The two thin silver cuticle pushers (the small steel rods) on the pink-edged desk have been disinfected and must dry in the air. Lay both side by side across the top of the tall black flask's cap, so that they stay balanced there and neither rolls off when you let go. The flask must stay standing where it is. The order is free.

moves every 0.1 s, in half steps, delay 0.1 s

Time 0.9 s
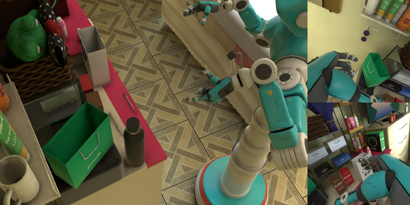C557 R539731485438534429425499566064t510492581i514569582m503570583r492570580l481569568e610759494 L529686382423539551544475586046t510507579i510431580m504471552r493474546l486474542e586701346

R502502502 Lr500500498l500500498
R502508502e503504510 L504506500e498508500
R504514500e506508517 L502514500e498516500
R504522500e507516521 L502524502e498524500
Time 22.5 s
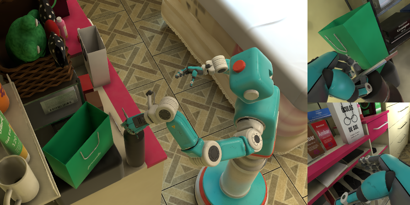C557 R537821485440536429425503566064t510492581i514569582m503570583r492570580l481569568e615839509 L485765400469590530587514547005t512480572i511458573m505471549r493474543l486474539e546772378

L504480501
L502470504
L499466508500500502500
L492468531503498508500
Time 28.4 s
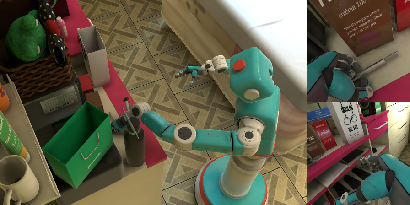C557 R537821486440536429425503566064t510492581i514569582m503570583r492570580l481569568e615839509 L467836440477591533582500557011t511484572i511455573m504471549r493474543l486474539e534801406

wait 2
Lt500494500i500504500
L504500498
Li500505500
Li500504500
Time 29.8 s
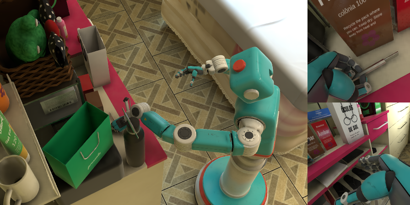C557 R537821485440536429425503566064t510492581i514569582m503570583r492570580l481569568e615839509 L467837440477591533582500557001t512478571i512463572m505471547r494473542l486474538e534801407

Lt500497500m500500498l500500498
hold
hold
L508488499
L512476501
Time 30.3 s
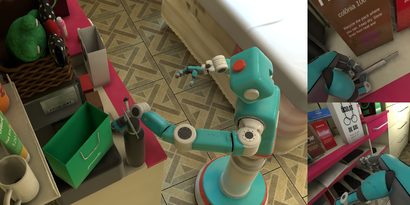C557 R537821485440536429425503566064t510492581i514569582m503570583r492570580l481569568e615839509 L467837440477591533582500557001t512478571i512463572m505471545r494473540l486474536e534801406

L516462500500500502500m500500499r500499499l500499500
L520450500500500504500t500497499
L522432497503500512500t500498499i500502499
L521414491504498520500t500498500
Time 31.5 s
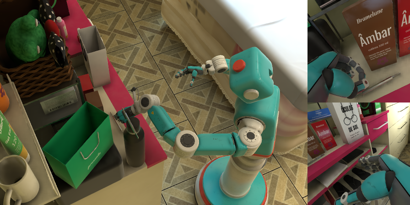C557 R537821485440536429425503566064t510492581i514569582m503570583r492570580l481569568e615839509 L471816439465587536581509558000t511473572i512466573m504471548r494473543l486474539e534794396

L492544503497508490500t500511501i499488500
L488550503497510488500
L488552503497510488500t500504500
L492544501497508490500
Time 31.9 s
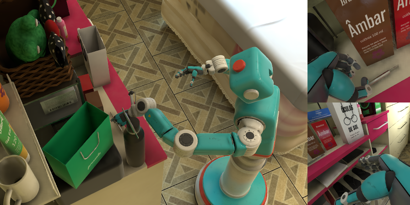C557 R537821485440536429425503566064t510492581i514569582m503570583r492570580l481569568e615839509 L469826440474590536585503553011t511484573i511454573m504471549r494473543l486474539e534798400

L496532499497506492500
L500516500
L502504498
hold
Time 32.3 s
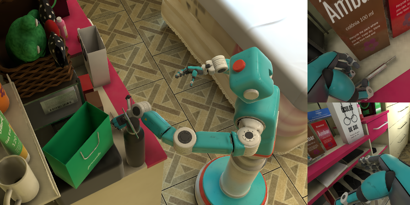C557 R537821485440536429425503566064t510492581i514569582m503570583r492570580l481569568e615839509 L468832440480591535587500550012t511484572i511454572m504471549r494473544l486474539e534800403

hold
hold
L506502499
L506506499502496500500
L506508499
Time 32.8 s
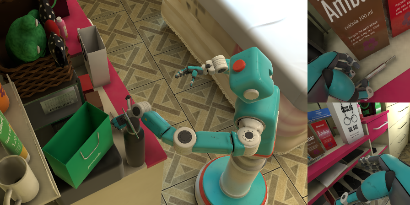C557 R537821485440536429425503566064t510492581i514569582m503570583r492570580l481569568e615839509 L468832440479591535586500550012t511484572i511454572m504471549r494473544l486474539e534800403

L506510497500496500500
L506510497
L506510497500498500500
L504508500
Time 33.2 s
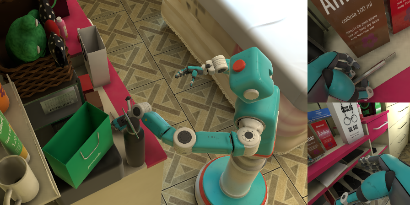C557 R537821485440536429425503566064t510492581i514569582m503570583r492570580l481569568e615839509 L468835440479591535585500552012t511484572i511454572m504471549r494473544l486474539e534801403

L504506500
L504506498
L504506498
L504506498
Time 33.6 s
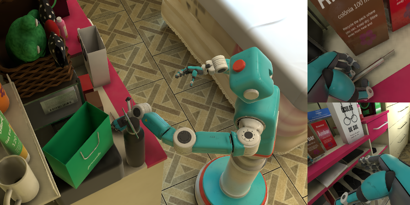C557 R537821485440536429425503566064t510492581i514569582m503570583r492570580l481569568e615839509 L468836440479591535585500552012t511484572i511454572m504471549r494473544l486474539e534802404

L506506497
L504498498
hold
Li499500501
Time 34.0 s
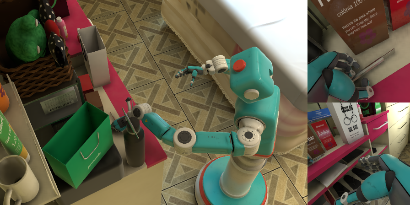C557 R537821486440536429425503566064t510492581i514569582m503570583r492570580l481569568e615839509 L468836440479591535585500552012t511484572i511454572m504471549r494473544l486474539e534802404

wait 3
Lt500499500i500501500
Lt500495500i500505500
hold
Li500505500
Li500505500
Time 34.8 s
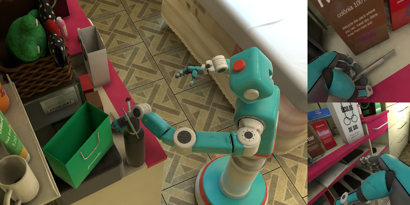C557 R537821485440536429425503566064t510492581i514569582m503570583r492570580l481569568e615839509 L468836440479591535585500552006t511481572i511457573m504471549r494473544l486474539e534802404

L506500497t500499500i500505500
Lt500503500i501505500
L504502498i501505500
Li501505500
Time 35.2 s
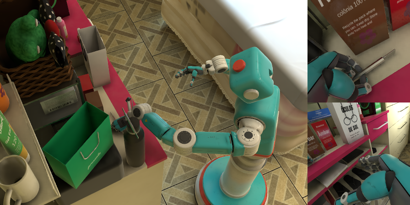C557 R537821485440536429425503566064t510492581i514569582m503570583r492570580l481569568e615839509 L468836440479591535585500552003t511480572i512463573m504471549r494473544l486474539e534802404

Lt500499500i500502500
L504502500t500495499i500502498m500500499r500500499
Lm500500498r500500498l500500499
Lt500495499i500503498l500500498
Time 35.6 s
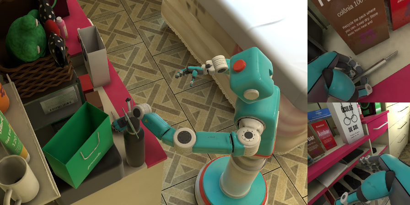C557 R537821485440536429425503566064t510492581i514569582m503570583r492570580l481569568e615839509 L468837440479591535585500552002t512480571i512465572m504471549r494473543l486474539e534802404

L504502498m500500498r500500498
hold
hold
L504498498m500500498r500499499l500500499
hold
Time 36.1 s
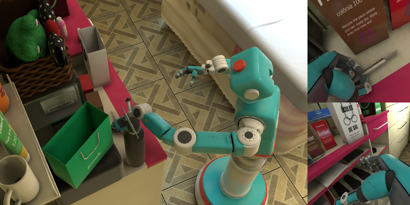C557 R537821486440536429425503566064t510492581i514569582m503570583r492570580l481569568e615839509 L468837440479591535585500552001t512479571i512465572m504471546r494473541l486474537e534802404

hold
L504496498r500500499l500499499
L504490498
L504480498
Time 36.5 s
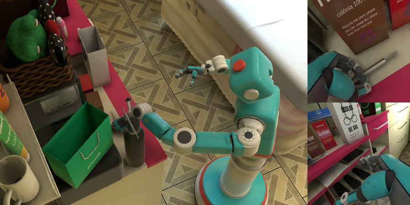C557 R537821485440536429425503566064t510492581i514569582m503570583r492570580l481569568e615839509 L468836440479591535585500552001t511479571i512465572m504471545r494473540l486473536e534802404

L510470499
L514462500
L520452501500500504500
L524440499503498510500
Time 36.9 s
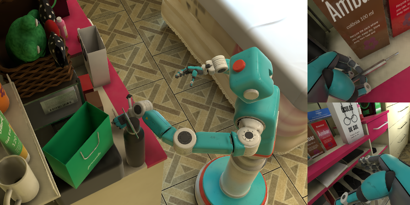C557 R537821485440536429425503566064t510492581i514569582m503570583r492570580l481569568e615839509 L470829441478591535585501552001t511479571i512465572m504471545r494473539l486473535e534799401

L528422495504496520500
L531408492505496528500
L533398490506496532500e506466465
L531396488506496532500e508462469
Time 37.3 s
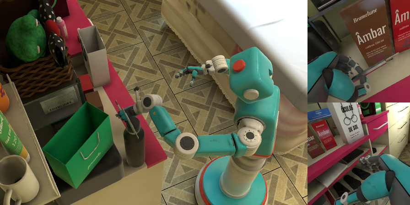C557 R537821485440536429425503566064t510492581i514569582m503570583r492570580l481569568e615839509 L475811440461585537582514555001t511479571i512465572m504471545r494473539l486473535e534793393

L529396488503496528500e508460483
L525394489501498522500
L519392490498500514500
L517394488495500509500
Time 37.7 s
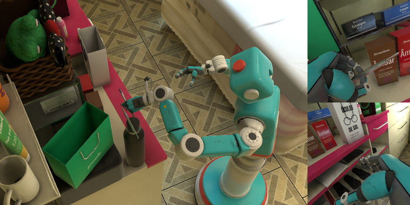C557 R537821485440536429425503566064t510492581i514569582m503570583r492570580l481569568e615839509 L479789438448577537578526556001t511479571i512465572m504471545r494473539l486473535e536784390

L515394488493500505500
L514394484490502501500
L517404472490504499500
L521418455490502497500e522452499
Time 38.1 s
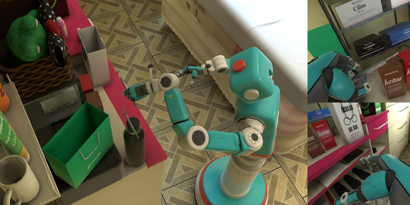C557 R537821486440536429425503566064t510492581i514569582m503570583r492570580l481569568e615839509 L482767434447578533579531553001t511479571i512465572m504471545r494473539l486473535e539774393

L524442437489502493500i500502499l500500501
L527466424491504491500
L524488418493504489500
L524500418493502489500
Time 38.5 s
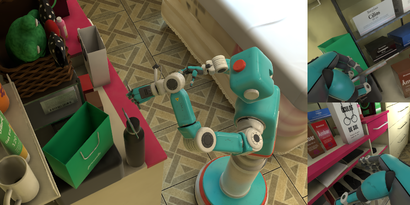C557 R537821485440536429425503566064t510492581i514569582m503570583r492570580l481569568e615839509 L487759422452583529581530550001t511479571i512465573m504471545r494473539l486473536e543770388

L523506423493502489500
L521508429495504489500
L517506445495502491500
L514504464497502494500
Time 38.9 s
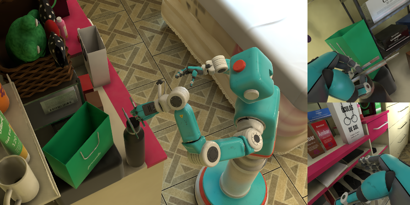C557 R537821485440536429425503566064t510492581i514569582m503570583r492570580l481569568e615839509 L491761405460588526585525547001t511479571i512465573m504471545r494473539l486473536e546772377

L508502483
L505500493
hold
hold
L502498500
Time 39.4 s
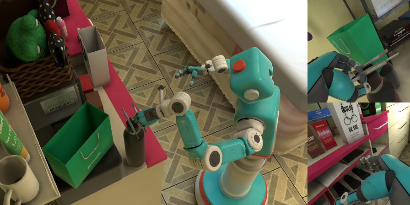C557 R537821485440536429425503566064t510492581i514569582m503570583r492570580l481569568e615839509 L492761403461588526585524546001t511479571i512465573m504471545r494473539l486473536e547773375

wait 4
L502500502
hold
hold
hold
L500500498
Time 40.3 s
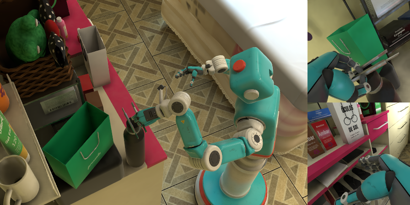C557 R537821485440536429425503566064t510492581i514569582m503570583r492570580l481569568e615839509 L492761403461588526585524546001t511479571i512465573m504471545r494473539l486473536e547773375

L496502497498500500500
L494504497
L494504497
L496506497
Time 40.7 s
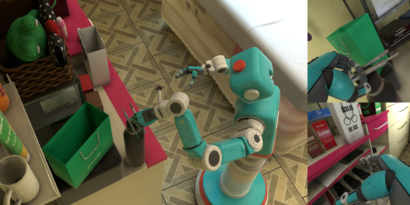C557 R537821485440536429425503566064t510492581i514569582m503570583r492570580l481569568e615839509 L490762403461589525585524546001t511479571i512465573m504471545r494473539l486473536e546773375

L498506496
L500504498
L502504500
L502504500
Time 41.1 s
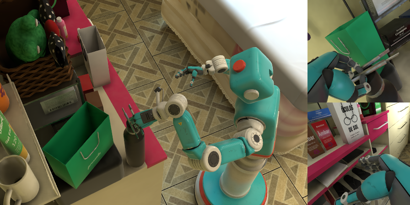C557 R537821485440536429425503566064t510492581i514569582m503570583r492570580l481569568e615839509 L489763402461589525585525546001t511479571i512465573m504471545r494473539l486473536e546774375

L504504500
L504504500
L504504500
L502504500
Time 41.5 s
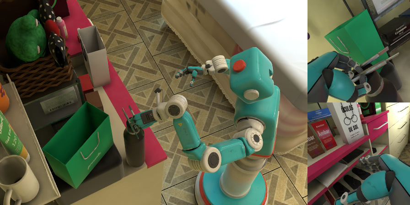C557 R537821485440536429425503566064t510492581i514569582m503570583r492570580l481569568e615839509 L490764402461589525585524546001t511479571i512465573m504471545r494473539l486473536e546775374

L502504500
L502506500
L502498500
hold
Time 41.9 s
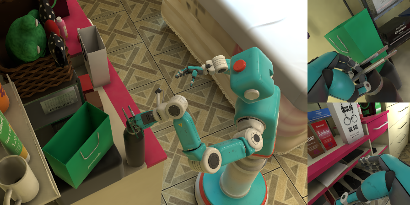C557 R537821485440536429425503566064t510492581i514569582m503570583r492570580l481569568e615839509 L490765402461589525585524546000t512478571i512464573m504471545r494473539l486473536e546775374

hold
hold
hold
hold
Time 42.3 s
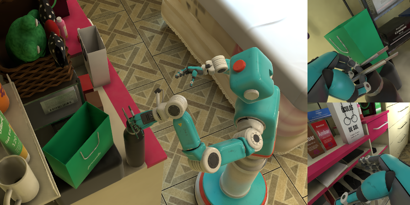C557 R537821485440536429425503566064t510492581i514569582m503570583r492570580l481569568e615839509 L490765402461589525585524546001t511478571i512464573m504471545r494473539l486473536e546775374

hold
L502498500t500498500
Lt500499500i500501500
L502496500t500501500i500499500
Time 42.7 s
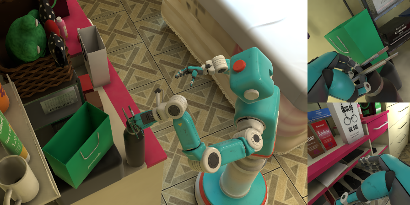C557 R537821485440536429425503566064t510492581i514569582m503570583r492570580l481569568e615839509 L489764402461589525585524546001t511478572i512464573m504471545r494473539l486473536e546775374

Lt500503500i500496500
hold
Li499496500
Lt500499500m500500502r500500501l500501502
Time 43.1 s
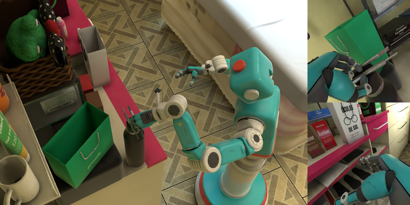C557 R537821485440536429425503566064t510492581i514569582m503570583r492570580l481569568e615839509 L489764402461589525585524546005t511481571i512460573m504471545r494473539l486473536e546775374

Lm500500503r500501502
Lm500500504
Lm500500502r500501502l500500501
Lm500500502r500500502
hold
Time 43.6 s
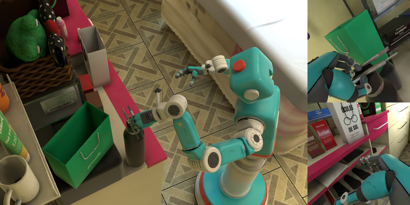C557 R537821485440536429425503566064t510492581i514569582m503570583r492570580l481569568e615839509 L489764402461589525585524546004t511480572i511458573m504471549r494474543l486474539e546775374

Lt500500501
hold
Ll500500501
hold
L504494500
L504484500
L504474500
L504466501
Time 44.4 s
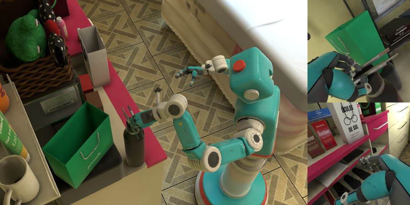C557 R537821485440536429425503566064t510492581i514569582m503570583r492570580l481569568e615839509 L490762402461589525585524546005t511480572i511458573m504471549r494474543l486474540e546773376

L518462500
L542462501
L566466498502504502500
L580474498506512503500
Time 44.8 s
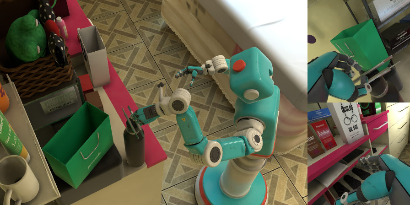C557 R537821485440536429425503566064t510492581i514569582m503570583r492570580l481569568e615839509 L495755402461589525585524546005t511480572i511458573m504471549r494474543l486474540e548769376

L582484496513520506500t499511500i499489499
L576492497517526510500t499516500i499483499
L568498496517530510500t499515500
L560500497517530508500
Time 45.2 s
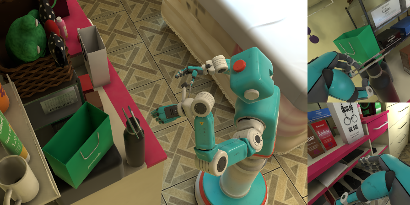C557 R537821485440536429425503566064t510492581i514569582m503570583r492570580l481569568e615839509 L509752402461584537589525537017t511487573i511450573m504471549r494474543l486474540e551772370

L548500496515524506500e520520467
L534500498511516505500
L520500500506510503500
hold
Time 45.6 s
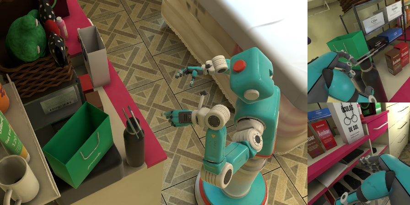C557 R537821485440536429425503566064t510492581i514569582m503570583r492570580l481569568e615839509 L519752402464578552593527524029t510496573i510442572m504471549r494474543l486474540e555776363

hold
hold
hold
hold
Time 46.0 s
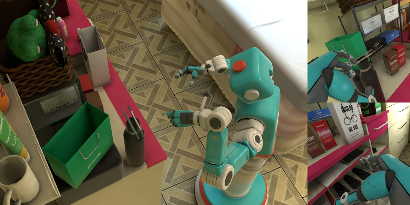C557 R537821485440536429425503566064t510492581i514569582m503570583r492570580l481569568e615839509 L519752402465577553594527523029t510496573i510441572m504471549r494474543l486474540e555776363

hold
hold
hold
hold
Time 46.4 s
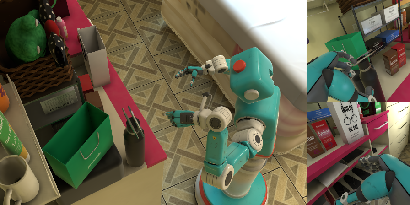C557 R537821485440536429425503566064t510492581i514569582m503570583r492570580l481569568e615839509 L519752402465577553594527523029t510496573i510441572m504471549r494474543l486474540e555776363

hold
hold
hold
hold
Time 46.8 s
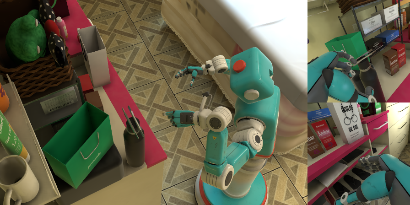C557 R537821485440536429425503566064t510492581i514569582m503570583r492570580l481569568e615839509 L519752402465577553594527523029t510496573i510441572m504471549r494474543l486474540e555776363

done
